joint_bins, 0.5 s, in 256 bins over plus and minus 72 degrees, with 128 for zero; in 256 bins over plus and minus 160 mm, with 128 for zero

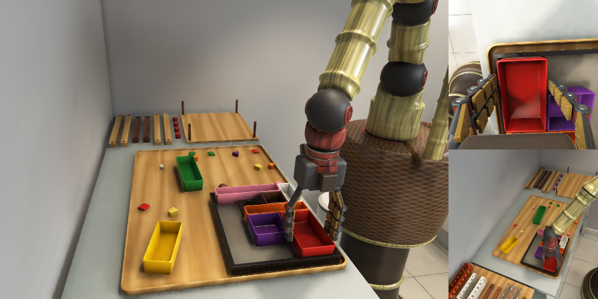R joints -60 21 31 89 0 39 -49, 320 505 916, 0 -1 -100, 94 33 0, 86. Torso joints 247. Base. Camera 422 1164 1379, 13 -91 -39, -99 -15 3

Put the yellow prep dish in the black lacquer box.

129 126 126 128 128 132 127 139 128 128 128 128
